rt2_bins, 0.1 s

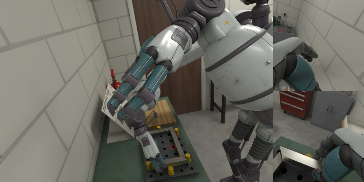R 650 270 934, -28 2 -96, 0 100 2, 18, tips 21 39 153, 34 78 154, 9 78 154. L 708 501 1462, 81 -5 -59, -9 -99 -5, 119, tips 21 14 152, 30 -130 154, 6 -130 154. Base. Camera 676 799 1596, 3 -90 -44, -98 7 -19

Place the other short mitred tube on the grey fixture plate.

0 128 128 126 128 128 128 247 128 128 128 128 128 128 128 128 128 128 128 128 128 128 128 0 128 128 128 128 128 128 128 128 128 128 128 128
